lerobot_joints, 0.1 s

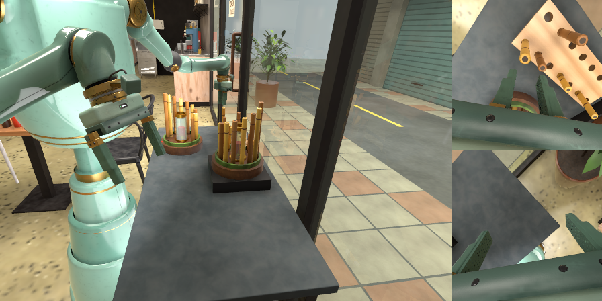R joints 32 42 -40 128 81 -126 98, 417 -216 333, 40 0 -91, 0 -100 0, 110. L joints -4 49 44 56 74 -111 44, 192 727 196, 0 -2 -100, 87 -49 1, 31. Torso joints 497. Base. Camera 721 -544 567, -33 84 -44, 93 38 3
{"right_j1.pos": 32.3, "right_j2.pos": 41.9, "right_j3.pos": -39.7, "right_j4.pos": 127.9, "right_j5.pos": 81.0, "right_j6.pos": -126.0, "right_j7.pos": 97.6, "right_grip.pos": 100, "left_j1.pos": -4.3, "left_j2.pos": 48.6, "left_j3.pos": 44.3, "left_j4.pos": 56.5, "left_j5.pos": 74.2, "left_j6.pos": -110.9, "left_j7.pos": 43.6, "left_grip.pos": 28, "t1.pos": 496.6, "forward.pos": 0.0, "left.pos": 0.0, "turn_left.pos": 0.0}

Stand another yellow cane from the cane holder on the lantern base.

{"right_j1.pos": 32.3, "right_j2.pos": 41.9, "right_j3.pos": -39.7, "right_j4.pos": 127.9, "right_j5.pos": 81.1, "right_j6.pos": -126.0, "right_j7.pos": 97.7, "right_grip.pos": 100, "left_j1.pos": 0.3, "left_j2.pos": 51.4, "left_j3.pos": 40.5, "left_j4.pos": 47.4, "left_j5.pos": 70.5, "left_j6.pos": -104.4, "left_j7.pos": 37.5, "left_grip.pos": 28, "t1.pos": 496.5, "forward.pos": -0.2, "left.pos": -0.1, "turn_left.pos": 0.0}
